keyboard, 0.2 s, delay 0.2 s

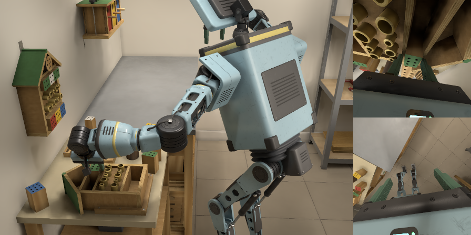R 189 490 1870, 0 100 0, 73 0 68, 110. L -320 789 1159, 4 87 49, -100 1 7, 47. Base. Camera 1665, -1 45 89, 100 1 0

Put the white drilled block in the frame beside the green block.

L> r4 z6
